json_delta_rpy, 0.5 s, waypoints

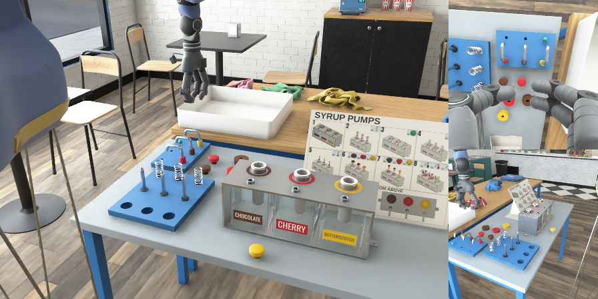R 845 -196 240, -1 0 -100, 99 -14 -1, 23, tips 0 -23 159, 15 22 160, -15 23 160. Base. Camera -485 -648 727, 87 23 -44, 24 -97 -2

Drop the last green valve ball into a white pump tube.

{"arm": {"position": {"x": 70.0, "y": 89.3, "z": -28.7}, "rotation": {"roll": 0.0, "pitch": -0.5, "yaw": 0.0}, "thumb": {"thumb_x": 0.0, "thumb_y": 0.2, "thumb_z": 0.0}, "index": {"index_x": 0.0, "index_y": -0.4, "index_z": 0.0}, "middle": {"middle_x": 0.0, "middle_y": -0.1, "middle_z": -0.1}}}
